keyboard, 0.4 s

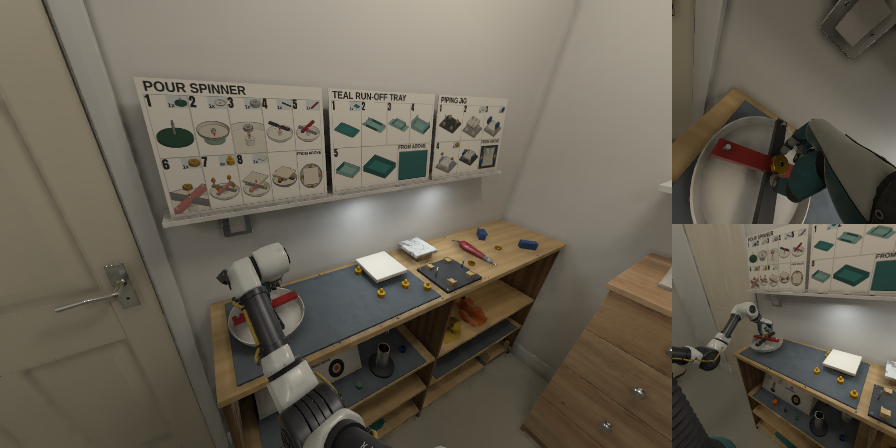R -193 514 545, 1 100 0, -41 1 91, 20, tips 14 23 124, 15 71 126, 6 44 71, -10 40 62, -21 39 56. Base. Head -38 24. Camera 618, 1 44 90, 100 -2 0

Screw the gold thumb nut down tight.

> f1 q44 x1 middle 0 0 1 ring 0 0 2 little 0 0 1
